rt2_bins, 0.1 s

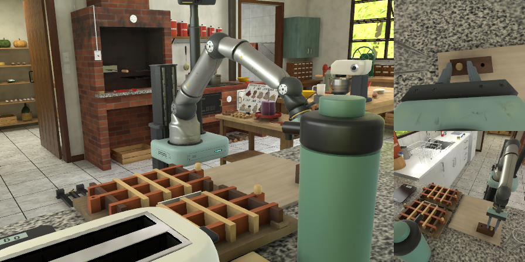R 763 -3 84, 54 0 -84, -1 -100 0, 36. Base. Camera 1372 -896 395, -79 57 -22, 59 81 -3

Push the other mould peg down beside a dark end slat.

0 128 128 128 128 128 129 171 128 128 128
